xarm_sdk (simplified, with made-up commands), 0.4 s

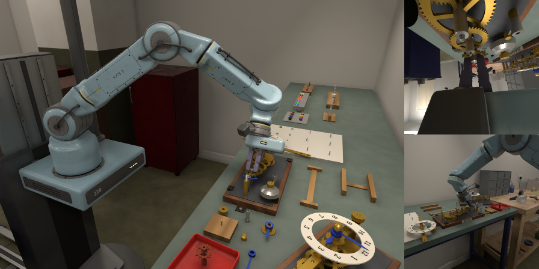R 639 98 81, -1 -54 -84, 100 -1 0, 9. Base. Camera 781 -530 461, -39 83 -41, 91 42 0
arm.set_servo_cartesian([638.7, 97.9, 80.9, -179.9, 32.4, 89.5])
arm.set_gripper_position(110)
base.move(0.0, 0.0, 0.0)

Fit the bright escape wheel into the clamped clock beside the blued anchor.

arm.set_servo_cartesian([638.2, 98.8, 75.6, -179.8, 32.2, 89.6])
arm.set_gripper_position(0)
